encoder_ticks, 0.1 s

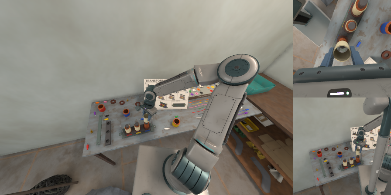R joints 32 44 75 132 -48 48 -63, 353 194 198, -12 11 -99, 66 75 0, 42. Torso joints 600. Base. Head 6 49. Camera 1 158 809, 66 7 -75, 10 -99 0
2412,2554,2904,3545,1503,2589,1332,42,600,0,0,2048,2114,2602

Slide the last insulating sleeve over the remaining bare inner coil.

2383,2576,2853,3550,1466,2556,1346,36,600,0,0,2048,2115,2603
